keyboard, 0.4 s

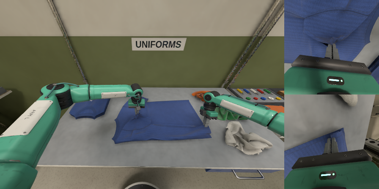R 447 596 373, 0 92 -40, 0 -40 -92, 3. L -39 566 459, -1 100 -1, -100 -1 0, 2. Base. Head 0 40. Camera 1437, 0 65 76, 100 0 0

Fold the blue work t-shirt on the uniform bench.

R> f11 w3 k1 x1 L> f33 w8 x2
